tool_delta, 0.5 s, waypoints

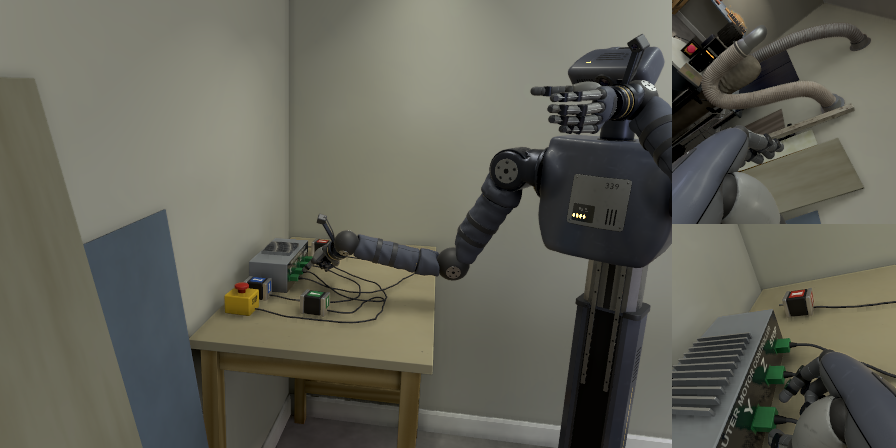R -80 557 1684, -74 65 21, 31 5 95, 17, tips 11 26 123, 15 70 126, 7 44 64, -10 42 57, -22 42 51. L 357 7 961, -100 -2 7, 7 -14 99, 96, tips 15 12 123, 21 -106 124, 4 -106 125, -13 -107 122, -28 -104 102. Base. Camera 614, 1 24 97, 100 -2 0

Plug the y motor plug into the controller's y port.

R513504417516500480509t504493501i500505500m500499510r500498507l500497508 L500500499 B500500500
